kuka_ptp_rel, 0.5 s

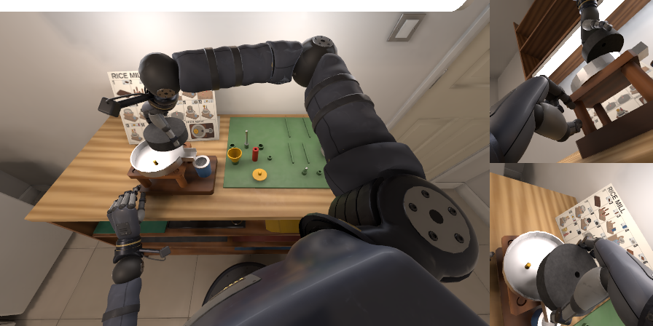R joints 102 32 -93 106 68 -73 66, 558 -50 221, 0 0 -100, 97 23 0, 96, tips 15 -14 121, 21 115 118, 4 115 121, -13 111 119, -28 108 100. L joints -8 14 -17 101 -2 29 14, 521 101 69, 89 -42 -17, -16 7 -98, 10, tips 15 -29 124, 15 -64 126, 7 -44 74, -10 -40 66, -21 -40 60. Torso joints 707. Base. Head -34 52. Camera 115 -42 552, 52 -35 -78, -56 -83 0

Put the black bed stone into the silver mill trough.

R: PTP_REL {A1 -1.76, A2 -12.47, A3 -3.45, A4 -8.72, A5 -4.74, A6 -6.72, A7 17.00}
L: PTP_REL {A1 -0.01, A2 -0.05, A3 -0.04, A4 -0.05, A5 -0.04, A6 0.05, A7 -0.06}
L: GRIP(10.1)
